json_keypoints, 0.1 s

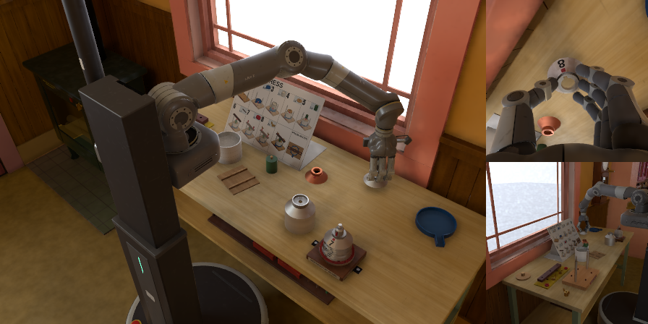R 666 -360 70, -3 -2 -100, -75 -66 4, 37, tips 0 -29 175, 30 24 177, 0 31 178, -30 24 177. Base. Camera -569 -915 1219, 54 55 -64, 68 -73 -5
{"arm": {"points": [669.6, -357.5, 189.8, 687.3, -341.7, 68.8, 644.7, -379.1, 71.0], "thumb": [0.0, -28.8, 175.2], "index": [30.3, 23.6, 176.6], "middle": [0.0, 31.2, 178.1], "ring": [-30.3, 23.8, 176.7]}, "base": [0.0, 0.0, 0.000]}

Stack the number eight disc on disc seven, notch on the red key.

{"arm": {"points": [634.7, -366.7, 230.0, 649.1, -359.2, 109.3, 611.9, -378.1, 110.9], "thumb": [0.0, -22.1, 173.1], "index": [30.3, 23.9, 176.5], "middle": [0.0, 21.4, 176.0], "ring": [-30.3, 24.2, 176.6]}, "base": [0.2, 0.0, 0.000]}
